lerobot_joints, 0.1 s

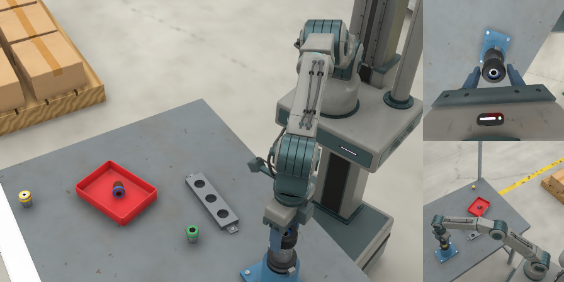R joints -17 48 12 52 -9 81 -67, 672 243 193, 0 0 -100, -100 -5 0, 61. Torso joints 512. Base. Camera 1307 595 1096, -56 -48 -67, -65 76 0
{"j1.pos": -16.6, "j2.pos": 48.1, "j3.pos": 11.7, "j4.pos": 52.1, "j5.pos": -9.0, "j6.pos": 80.5, "j7.pos": -67.0, "grip.pos": 55, "t1.pos": 511.6, "forward.pos": 0.0, "left.pos": 0.0, "turn_left.pos": 0.0}

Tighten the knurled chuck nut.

{"j1.pos": -14.1, "j2.pos": 48.6, "j3.pos": 17.4, "j4.pos": 52.2, "j5.pos": -13.4, "j6.pos": 80.7, "j7.pos": -93.9, "grip.pos": 55, "t1.pos": 511.6, "forward.pos": 0.2, "left.pos": 0.0, "turn_left.pos": 0.0}
